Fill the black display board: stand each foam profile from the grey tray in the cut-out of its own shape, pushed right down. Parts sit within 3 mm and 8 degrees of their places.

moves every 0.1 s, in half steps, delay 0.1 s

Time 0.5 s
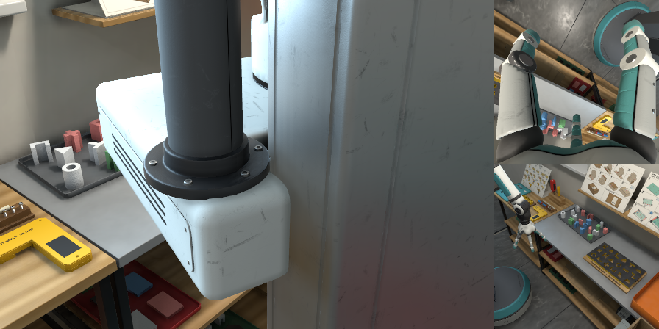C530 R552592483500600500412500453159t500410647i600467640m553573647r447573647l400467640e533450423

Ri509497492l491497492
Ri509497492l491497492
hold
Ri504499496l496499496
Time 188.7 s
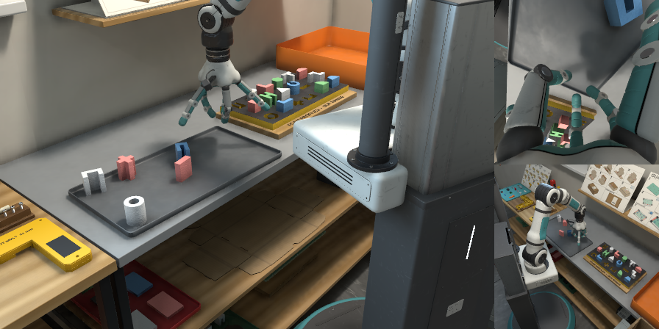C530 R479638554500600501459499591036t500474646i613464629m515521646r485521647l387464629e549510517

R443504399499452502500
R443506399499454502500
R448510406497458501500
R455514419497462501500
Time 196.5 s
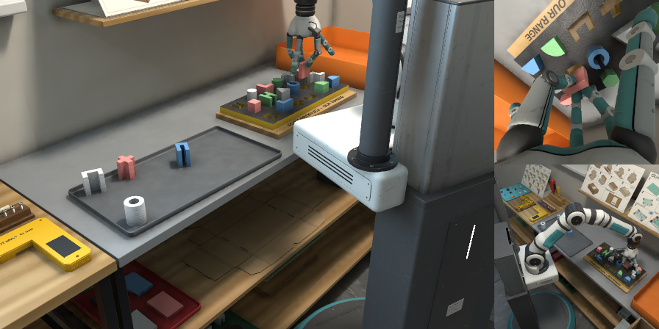C530 R545632646501600500424501564014t500484646i605466636m509512646r491511647l391465633e567524557

hold
R501498498
hold
hold
R500502500496498498500
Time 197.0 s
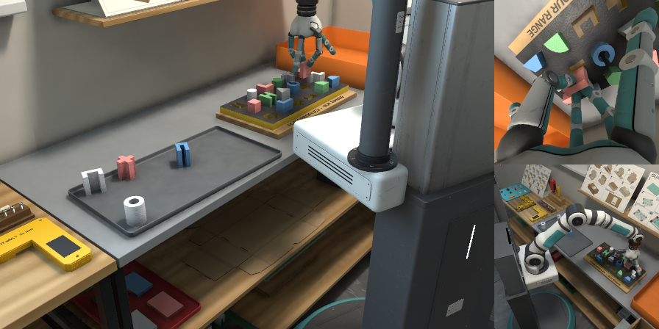C530 R546633647501600501424501565014t500484646i606466636m509512646r491511647l391465633e567525558

R499508502491494495500
R498516504485496494500
R496520503480498494500
R497522501482500495500
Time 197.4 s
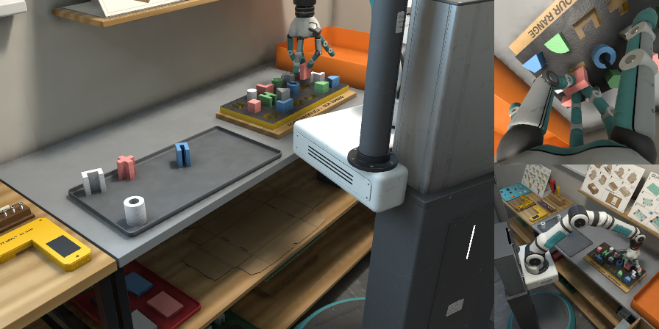C530 R545635648505600492422509562014t500484646i605466636m509512646r491511647l391465633e565532564

R499520502487500495500
R502516501492500498500
R502514501
R501510503500500500500
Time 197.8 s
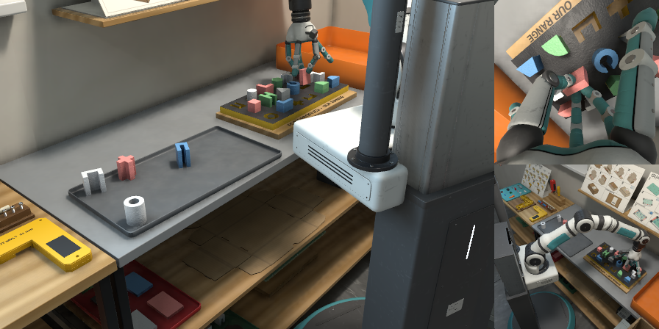C530 R545639648508598484422517561014t500484646i605466636m509512646r491511647l391465633e564537568

R499508506
R499506506
R502502505
R503502504
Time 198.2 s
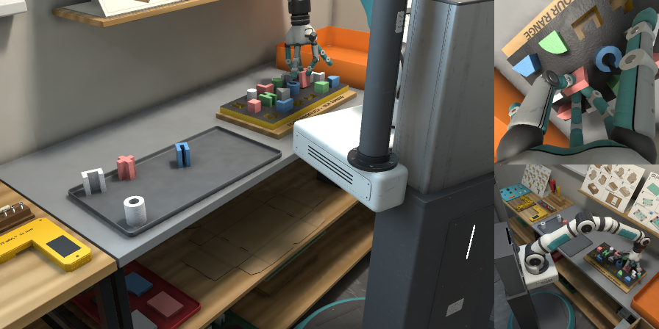C530 R545642650508598483422517561014t500484646i605466636m509512646r491511647l391465633e563539569

R502504501502500501500
R503506495508500502500m499499500r502498498
R504506488516500504500
R504510484521500507500
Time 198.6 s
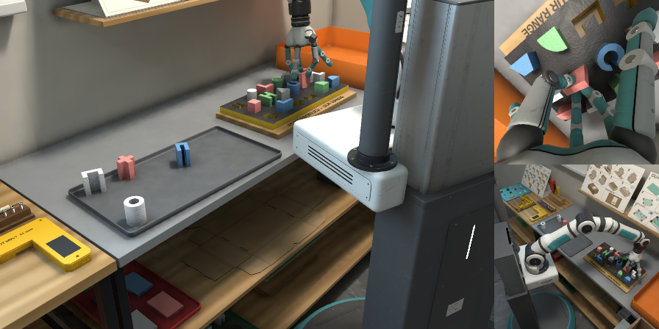C530 R545643650507599487422513561014t500484646i605466636m508512647r492511647l391465633e564536567

R504512484523500508500
R504512488518500505500
R503510495
R502506496502500501500
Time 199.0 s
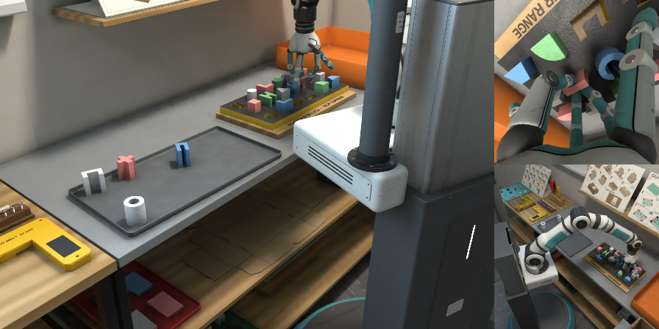C530 R545646647503600501422501562014t500484646i605466636m508512647r492511646l391465633e566530563

hold
hold
hold
hold
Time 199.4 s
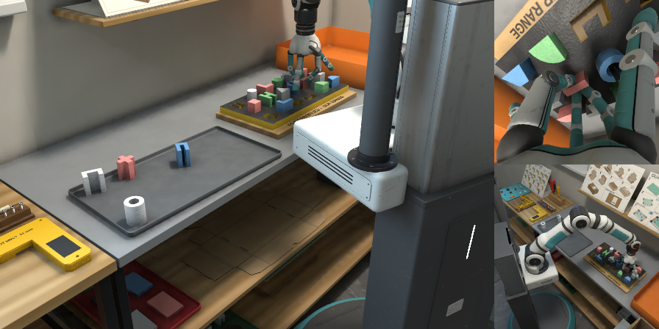C530 R545647647502600501422501562014t500484646i606466636m508512647r492511646l391465633e566530562

hold
R501500498t500503499m501498499r500498500
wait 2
Rt500501500i502499499m500499500r500499500
Rt500499500i501500500m499500500r500500499
Rm500501500r500501500
Rt500499500i499500501m501501500r499501500
R501500498t500499500r499501500
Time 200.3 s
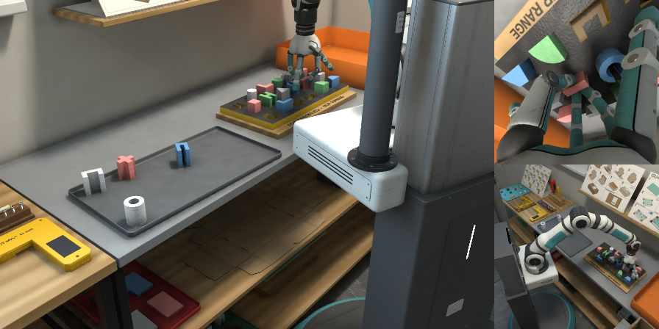C530 R545647647502600501422501562015t500483647i606466635m508512647r492512646l391465633e566530563

Rt500498500m502501500r499501500
Rt500495500i501500499m503504500r497504500
Rt500492500i504499497m506507500r494508500l498499498
Rt500492500i506498495m506508500r494508500l497499497
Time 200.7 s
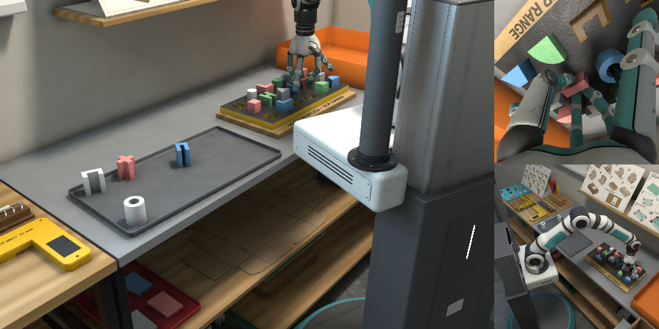C530 R545647647502600501422501562022t500479647i605466636m511515646r490514646l391464633e566530563

Rt500496500i506498495l497499497
Rl497499497
Ri502499498l496499496
R501490498
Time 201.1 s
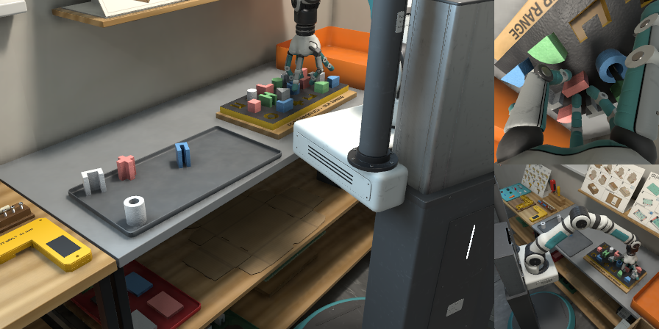C530 R545647647502600501422501562037t500474647i611464631m516521646r485521646l391464632e566530563

R501474498i501500499
R496464491500498500500i501500499l497499497
R483464477500494500500
R465472456500490500500
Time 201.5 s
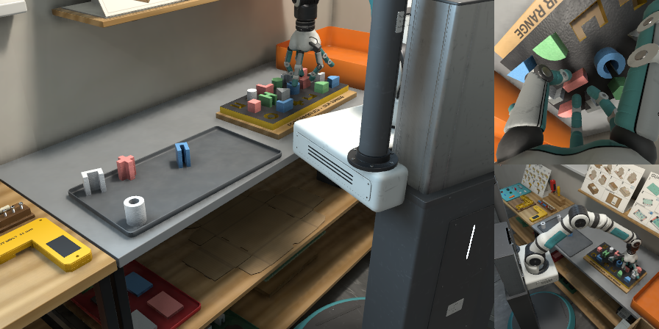C530 R544642646502600501421501562037t500474647i612464630m516522647r485521646l390464632e566527559

R446482432500484500500l496499496
R433490414499480502500
R424494405499478502500
R423496402497476501500
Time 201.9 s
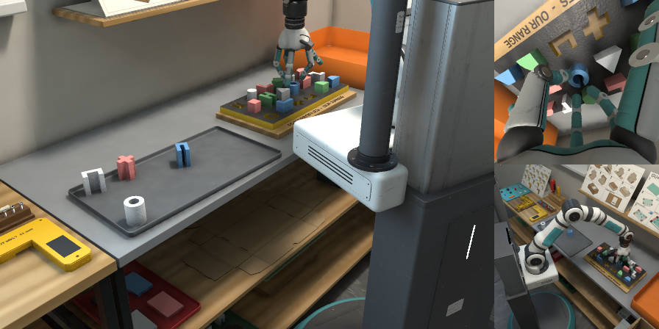C530 R534639633502600502415501553037t500474647i613463629m516522647r485521646l390464631e563521551

R423498402497476501500
R422498404499476502500
R422498401499476502500
R423498402497476501500
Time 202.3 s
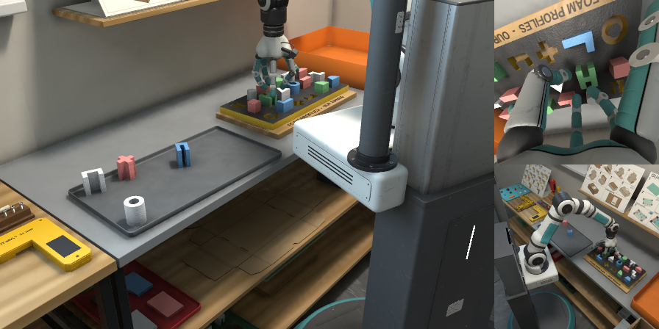C530 R516638611501600502407501536037t500474647i613463629m516522647r485521646l389464631e558515539

R423498402497476501500
R422498404497476501500
R422498404499476502500
R423498402499478502500
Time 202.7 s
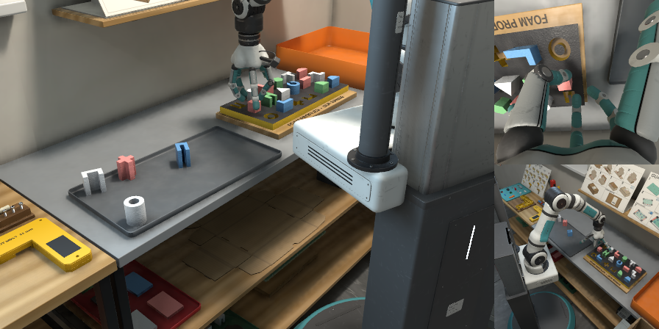C530 R497638586502600501401501516037t500474647i613463629m516522647r485521646l389464631e552512528

R423498402497478501500
R425500403497476501500
R422500404498476504500
R422502404498476504500
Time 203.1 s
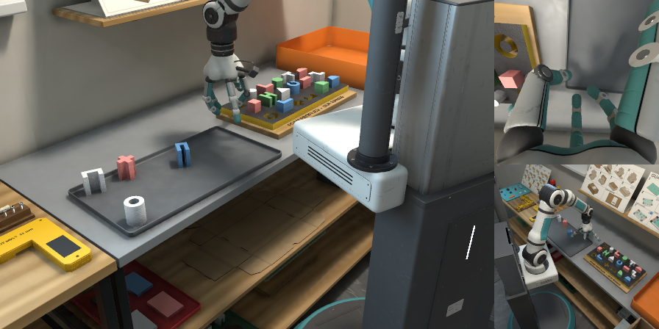C530 R482639567502600501400502500037t500474647i613463629m516522647r485521646l389464631e547512522

R422506404499476502500
R428510409497478501500
R435512417497480501500
R450512437499484502500
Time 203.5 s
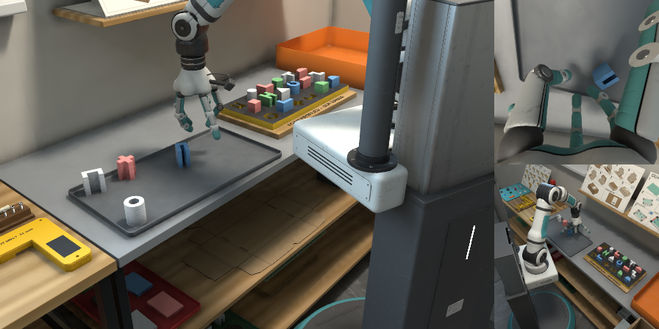C530 R463641543501600500402501481037t500474647i613463629m516522647r485521646l389464631e537515515

R466508457499490502500
R484504475499494502500
R496500491
hold
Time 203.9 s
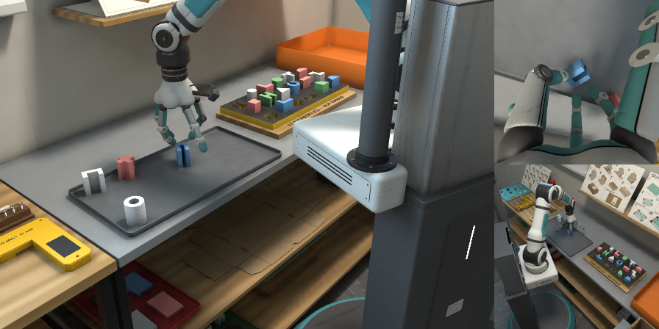C530 R456643535501600501403501474037t500474647i613463629m516522647r485521646l389464631e534517513

hold
hold
hold
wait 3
R503504499t500497500m501502500r498502500
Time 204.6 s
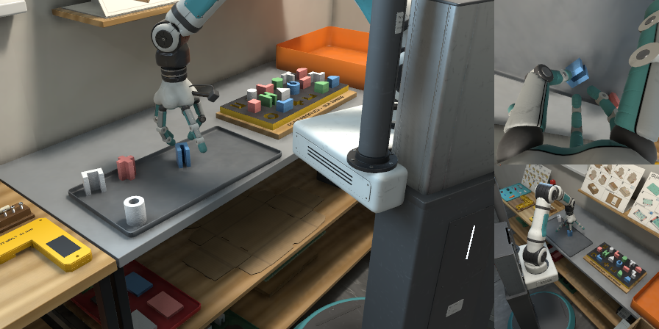C530 R456643535500600500404500474037t500474647i613463629m516522647r485521646l389464631e534517513

R503514499
R503522499
R503526499
R503524499r500501500
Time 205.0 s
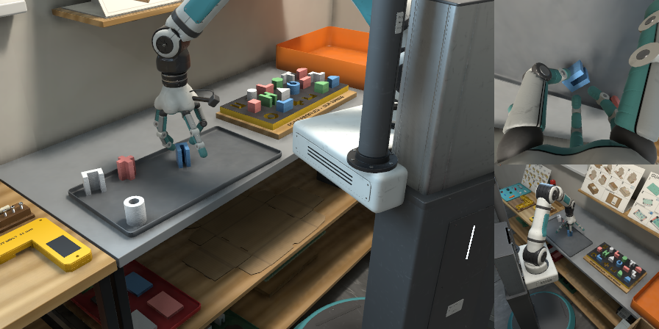C530 R456647535500600500404500474042t500471647i613463629m517523647r483523646l389464631e532518513

R503518499
R503508499499498502500
hold
R503496499500500500500
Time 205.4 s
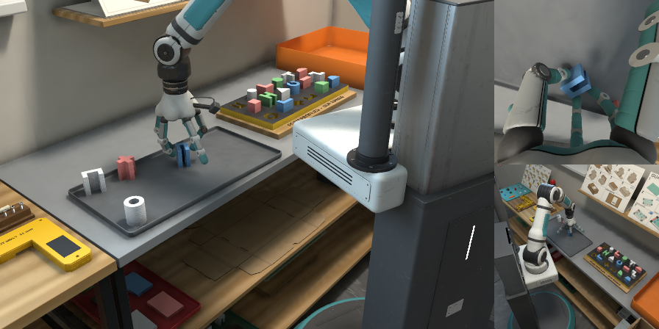C530 R456650535500600500404500473043t500471647i613463629m517523647r483524646l389464631e530520514

hold
Rt500502500m499499500r501499500l498499498
Rt500505500m497496500r503496500
Rt500505500
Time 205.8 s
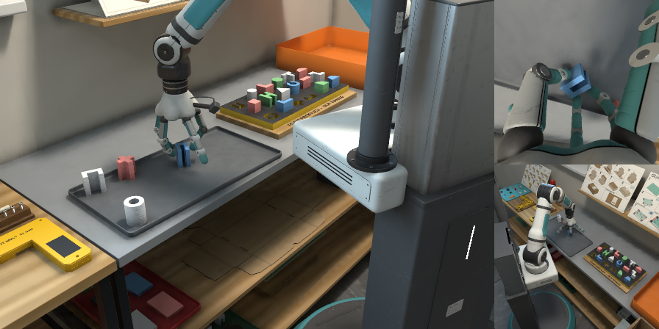C530 R456650535500600500404500473041t500472647i613463629m517523647r483523647l389464631e530520514

Rt500505500m497496500r503496500
Rt500505500m497496500r503496500
Rt500501500m497495500r503496500
Rt500502499i499500501m499498499r501499499
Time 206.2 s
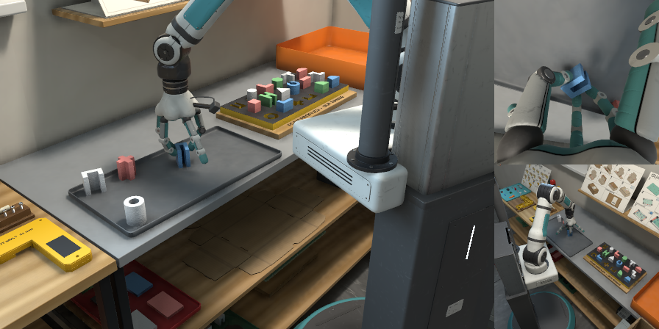C530 R456650535500600500404500473031t500476648i613463629m513518648r487519647l389464631e530520514

Ri497501503l500500499
Rt500503498m500500499r500500499l501500500
R503488499
R503474499
R502458501
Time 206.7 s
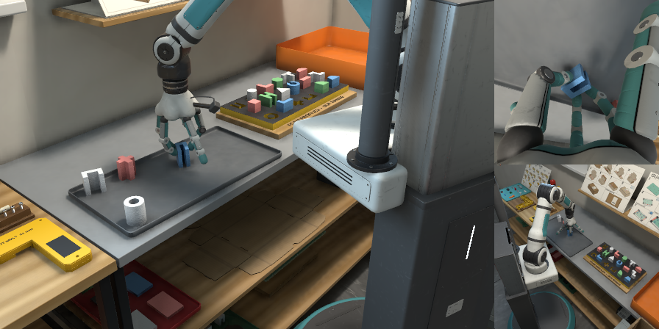C530 R456649535500600500404500473031t500477647i610464632m514519647r486519647l393465634e531519514

R502446501
R503440499
R503442499
R501454498
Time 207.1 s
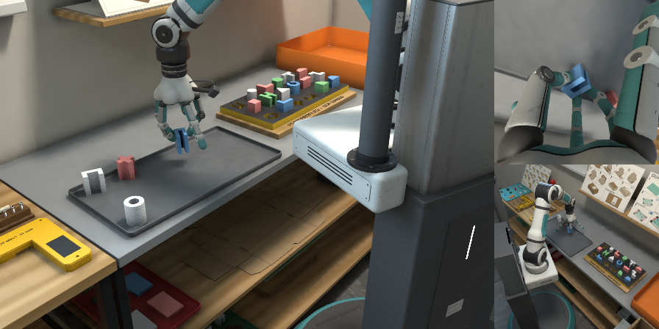C530 R456637535500600500404500473031t500477646i610464632m514519647r486519647l394465635e538514512

R501468498
R503484499
Rt500501500m499498499l496499497
hold
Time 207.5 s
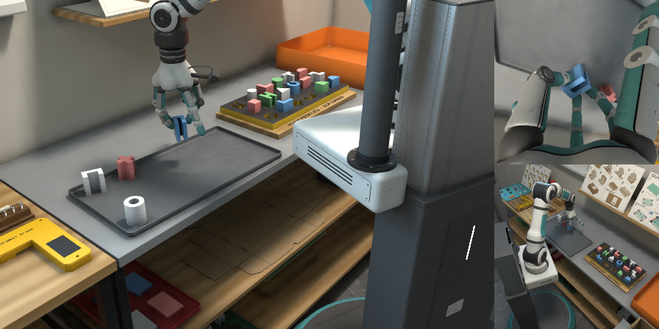C530 R456631535500600500404500473031t500477646i610464632m514519647r486519647l394465635e539513512

hold
R507496508500508500500r500498499
R512496520500520500500
R520494535501536503500
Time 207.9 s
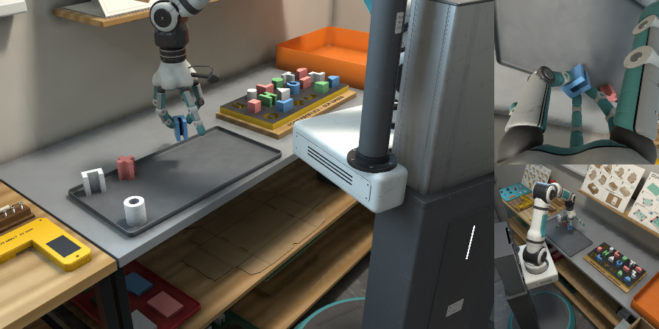C530 R457631535500600500403500475031t500477647i610464632m513519647r486519646l391465633e539513512

R527490551501550503500r501500500
R534490564502562501500
R537492570502570501500
R538494573501572503500
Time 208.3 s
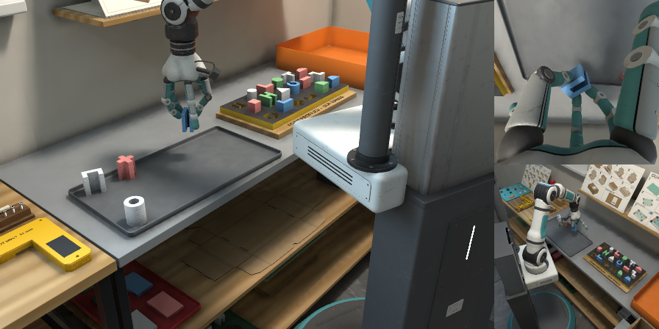C530 R463630548499600501402499519031t500477647i610464632m513519647r487519646l391465633e544512516

R538494573501572503500
R538496573502572501500
R538496573502574501500
R538498573502574501500
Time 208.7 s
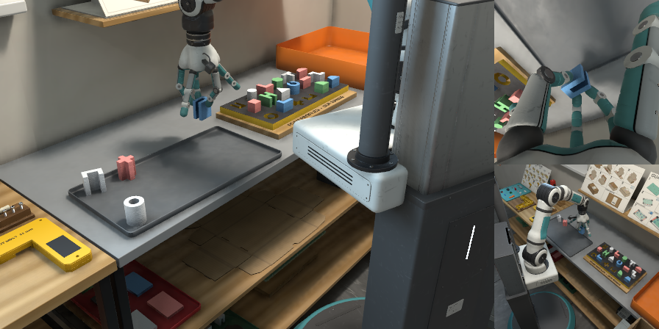C530 R470629565498600502427497568031t500477647i610464632m514519647r487519646l391465633e546512521

R538498573502572501500
R538498573502572501500
R540498574502574501500
R540500574502574501500
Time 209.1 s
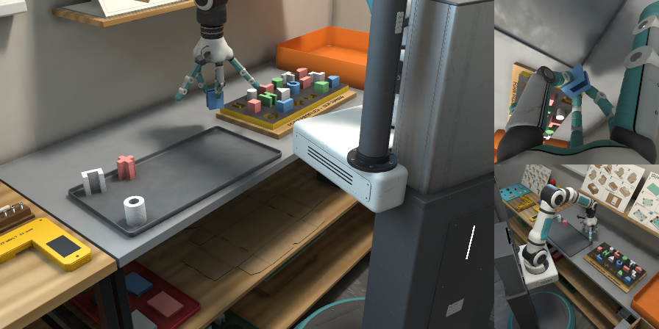C530 R478629582499600503475497597031t500477647i610464632m514519647r487519646l391465633e548513527

R538502573502572501500
R539506571500572500500
R537508570500572500500
R534508564502564501500
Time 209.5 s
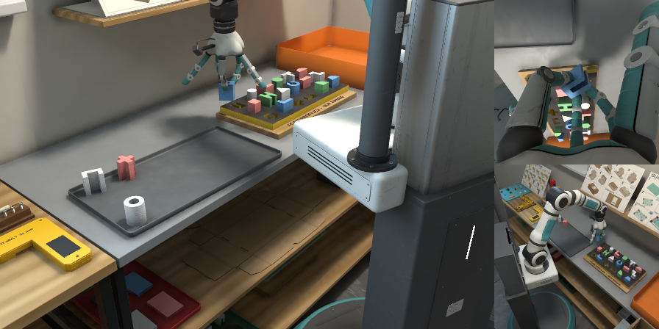C530 R485630596500600503524497597031t500477647i610464632m514519647r487519646l391465633e548515533

R530508555502554501500
R522506539502540501500
R514504524502526501500
R509500509500512500500
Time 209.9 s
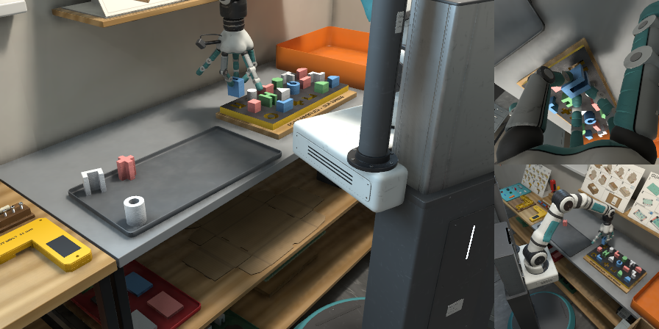C530 R491632609501600503563497577031t500477647i610464632m514519647r487519646l391465633e548519540

R504498502
hold
R503498499
R503498499499500502500
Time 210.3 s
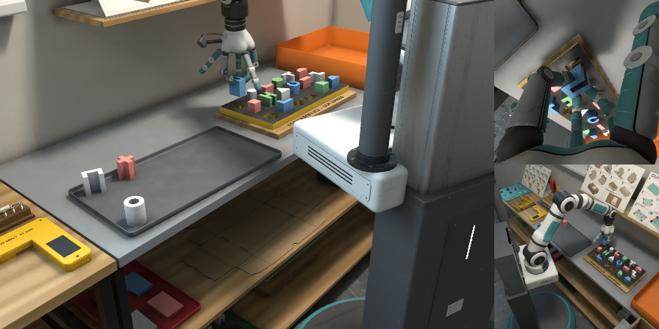C530 R492633610501600503566497575031t500477647i610464632m514519647r487519646l391465633e548519540

R506502501496502507500
R507508504492502511500
R508514507489500517500
R508518507487500520500r500498499
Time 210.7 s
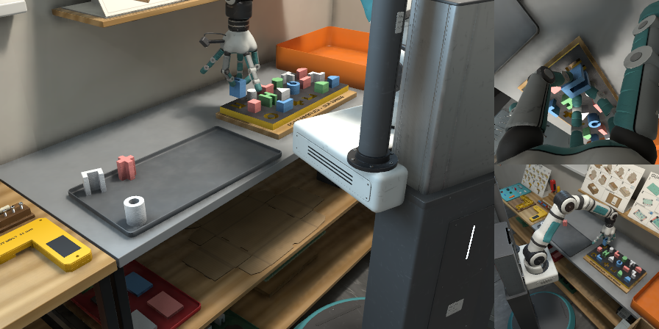C530 R492634610495600498567504575031t500477647i610464632m514519647r487519646l391465633e549519541

R509520505489500517500
R506522501492500511500
R504518500496500507500
R504514500
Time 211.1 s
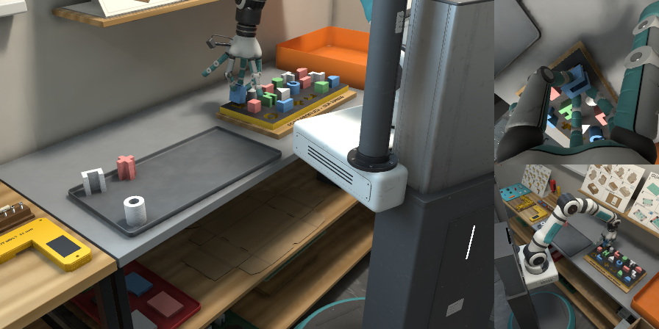C530 R493639611485598491565517574030t500477647i610464632m513519647r486518646l391465633e550521546

R509510500
R512508499
R510504499
R507502499
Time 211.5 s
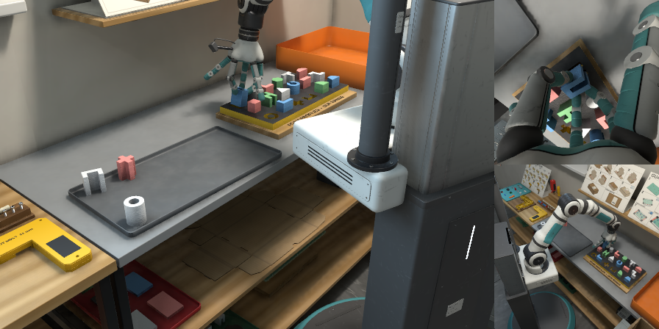C530 R494642611484598491565517574030t500477647i610464632m513518646r487518646l391465633e551522547

R501502498r501500500
R495504497
R493508496504500493500
R494508494509500487500
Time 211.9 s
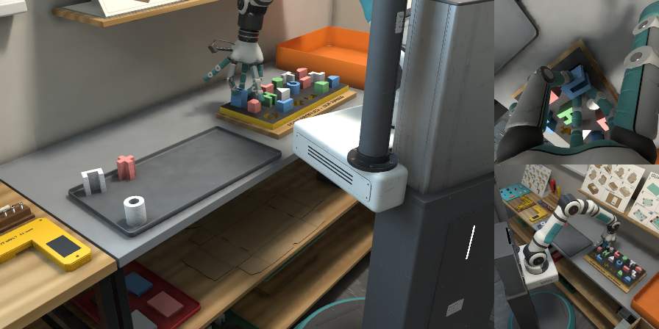C530 R493643611485598491566517574030t500477647i610464632m513518646r487519646l391465633e550522547

R492510493512500482500
R494512494513500480500
R497512496509500487500
R502510496506500494500t500502499m500499500r500499500
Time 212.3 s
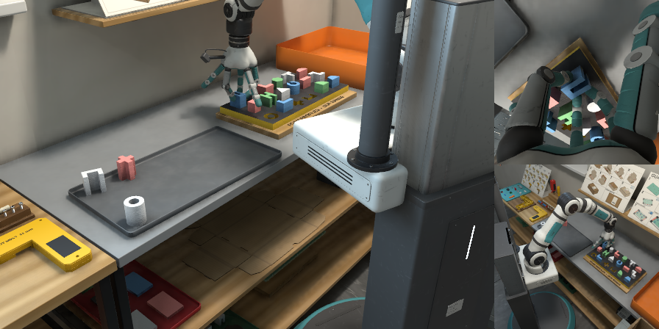C530 R492646610498600500567501575030t500477647i610464632m513518646r487519646l391465633e546524545

R504506497
hold
hold
Rt500501500
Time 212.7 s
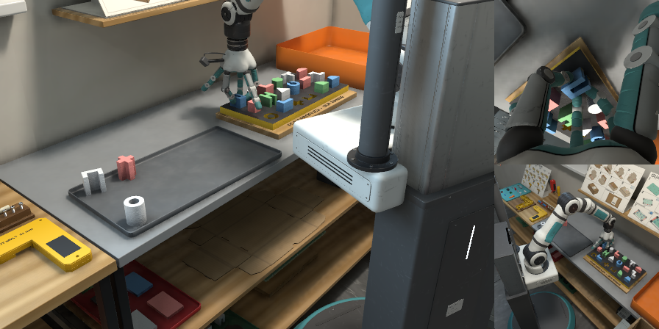C530 R492647610500600501567499574030t500477646i610464632m513519647r487519646l391465633e545524545

Rm500499500r500499500
Rt500499500m500501500r500501500l499500500
Rm501501500r499501500
Rt500499500m501501500r499501500
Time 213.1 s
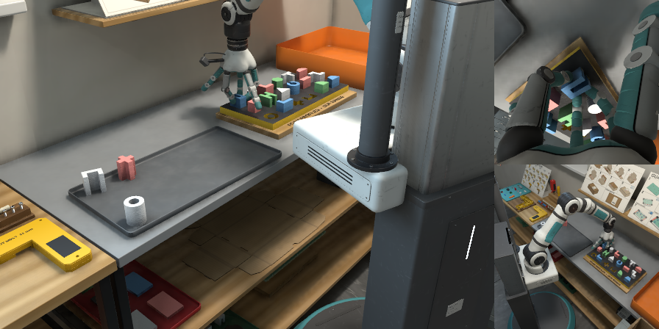C530 R492647610500600501567499575031t500476647i610464632m513519647r487519646l391465633e545524545

Rt500499500m501501500r499501500l501500501
Rt500497500m502503500r498503500l502500502
Rt500495500i501500499m504505500r496504500l499499499
Ri502499498m503504500l497499497
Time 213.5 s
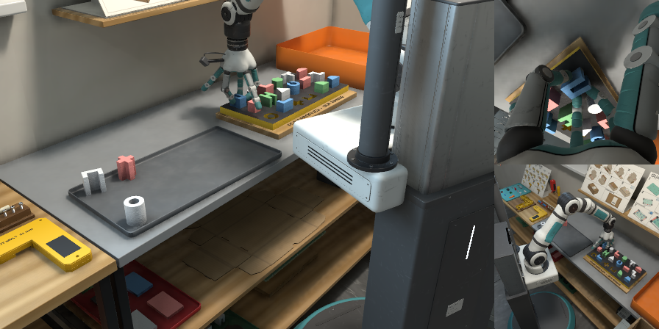C530 R492647610500600501567499575036t500474647i610464632m515521647r486521646l392465633e545524545

Rt500497500
R503496499i503499497l496499496
R503484499
R499470497
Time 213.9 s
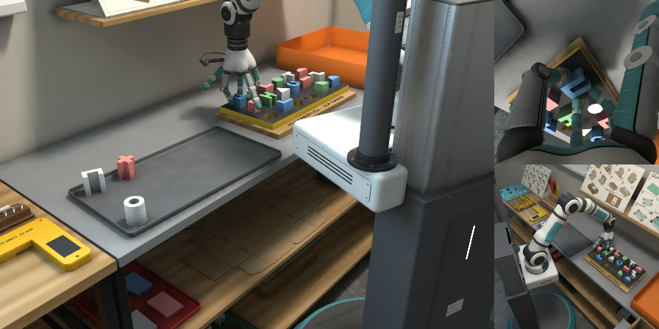C530 R492646610500600501567499575044t500470647i611464631m517524647r483524646l391464633e545524545

R491464486500496500500i503499497l497499498
R479466471500492500500
R461474445500488500500l496499496
R445484425498482499500
